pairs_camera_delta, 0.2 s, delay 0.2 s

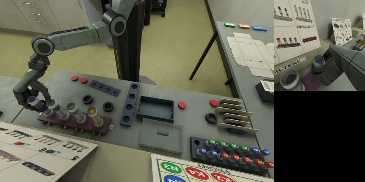R -443 63 569, 20 86 46, -91 33 -23, 31, tips 19 21 149, 19 89 150, 8 54 76, -13 51 67. Base. Camera 622, 2 -57 -82

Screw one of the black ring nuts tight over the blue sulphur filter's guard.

position x=-2 y=+26 z=+39 rotation rx=-0.1 ry=+0.0 rz=+0.2 grip=-15 thumb thumb_x=+1 thumb_y=+20 thumb_z=-4 index index_x=+3 index_y=-19 index_z=-4 middle middle_x=+0 middle_y=+0 middle_z=+0 ring ring_x=+0 ring_y=+0 ring_z=+1 | base forward=+0 left=+0 turn_left=+0.0
